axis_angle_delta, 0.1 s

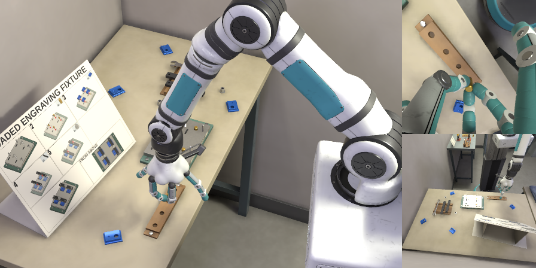R 518 -105 110, 0 0 -100, 19 98 0, 7, tips 0 -11 145, 90 -29 145, 7 10 146, -7 10 146, -100 -32 140. Base. Camera 247 917 1364, 13 -70 -70, -98 -19 1

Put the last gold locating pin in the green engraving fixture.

position: 0.0 0.0 0.0; rotation: -0.44 0.89 0.14 0.1; gripper: 0.0; thumb: 0.0 0.6 -0.4; index: 0.0 0.0 0.0; middle: -0.4 -0.5 -0.4; ring: 0.4 -0.4 -0.3; little: 0.0 0.0 0.0
base: 0.0 0.0 0.0
